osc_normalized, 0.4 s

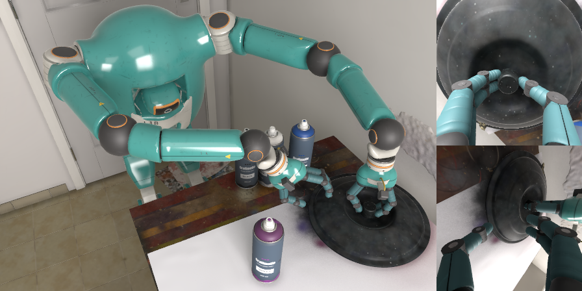R 606 237 87, 26 59 -76, 31 70 65, 56, tips 0 -37 145, 12 37 147, -12 36 147. L 666 374 32, 8 -1 -100, -56 -82 -4, 28, tips 0 23 145, 12 -22 146, -12 -23 147. Camera 1086 -204 817, -69 28 -66, 41 91 -5

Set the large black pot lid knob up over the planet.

[0.009, 0.017, 0.201, 0.000, 0.000, 0.000, 0.11, 0.000, 0.000, 0.000, 0.000, 0.000, 0.000, 0.000, 0.000, 0.000, 0.000, 0.000, 0.125, 0.000, 0.000, 0.000, 0.35, 0.000, 0.080, 0.011, 0.000, -0.077, 0.008, 0.000, -0.077, 0.008]
